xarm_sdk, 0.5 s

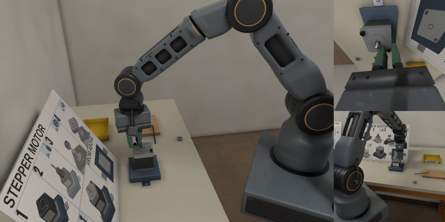R 514 158 100, 0 0 -100, 73 68 0, 14. Base. Camera 138 733 560, 37 -80 -47, -91 -42 -1
arm.set_servo_cartesian([513.5, 157.6, 100.4, -180.0, -0.2, 132.8])
arm.set_gripper_position(128)
base.move(0.0, 0.0, 0.0)

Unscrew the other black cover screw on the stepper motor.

arm.set_servo_cartesian([513.6, 157.5, 100.5, -179.5, 0.0, 65.1])
base.move(0.1, 0.0, 0.0)
